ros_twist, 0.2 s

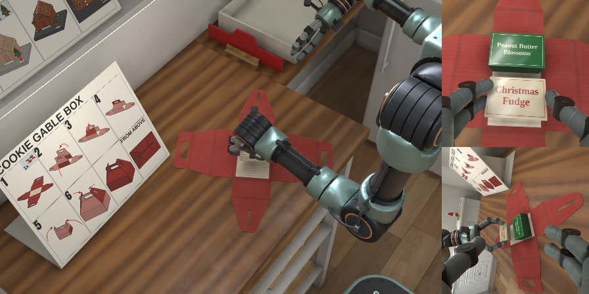R 570 -125 1065, 14 85 -50, 27 -52 -81, 69, tips 0 -44 146, 12 42 146, -12 42 146. L 493 139 944, 30 -40 -87, -80 -60 0, 62, tips 0 43 145, 12 -33 146, -12 -39 147. Base. Camera -205 1026 2280, 44 -48 -76, -74 -67 0

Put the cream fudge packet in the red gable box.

right_twist: {linear: {x: 0.000, y: 0.000, z: 0.000}, angular: {x: 0.00, y: 0.00, z: 0.00}}
right_gripper: {position: 0.070}
right_thumb: {thumb_x: 0.000, thumb_y: 0.000, thumb_z: 0.000}
right_index: {index_x: 0.000, index_y: 0.000, index_z: 0.000}
right_middle: {middle_x: 0.000, middle_y: 0.000, middle_z: 0.000}
left_twist: {linear: {x: 0.005, y: -0.007, z: -0.060}, angular: {x: 0.00, y: 0.00, z: 0.00}}
left_gripper: {position: 0.047}
left_thumb: {thumb_x: 0.000, thumb_y: 0.000, thumb_z: 0.000}
left_index: {index_x: 0.000, index_y: 0.000, index_z: 0.000}
left_middle: {middle_x: 0.000, middle_y: 0.000, middle_z: 0.000}
cmd_vel: {linear: {x: 0.000, y: 0.000}, angular: {z: 0.00}}
